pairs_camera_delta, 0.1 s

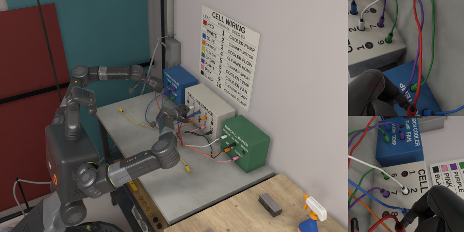R 68 17 1831, 65 46 60, -4 -77 63, 3, tips 15 34 124, 16 57 126, 7 45 62, -10 43 56, -22 42 51. L -92 -163 2077, 18 3 98, -84 -52 17, 2, tips 15 -35 125, 16 -59 127, 6 -45 63, -10 -42 56, -22 -41 51. Base. Camera 1215, 0 -81 -59

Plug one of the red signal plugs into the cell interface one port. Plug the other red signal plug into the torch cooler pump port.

R: position x=-25 y=-29 z=+45 rotation rx=+2.6 ry=-7.0 rz=-5.6 grip=-3 thumb thumb_x=+5 thumb_y=+30 thumb_z=-13 index index_x=+6 index_y=-30 index_z=-15 ring ring_x=+0 ring_y=+0 ring_z=+0 little little_x=+0 little_y=+0 little_z=+0 | L: position x=-7 y=-9 z=+20 rotation rx=+0.6 ry=+4.8 rz=+7.0 grip=-2 thumb thumb_x=+2 thumb_y=-18 thumb_z=-6 index index_x=+3 index_y=+20 index_z=-8 middle middle_x=+0 middle_y=+0 middle_z=+0 ring ring_x=+0 ring_y=+0 ring_z=+0 little little_x=+1 little_y=+1 little_z=+1 | base forward=+0 left=+0 turn_left=+0.0
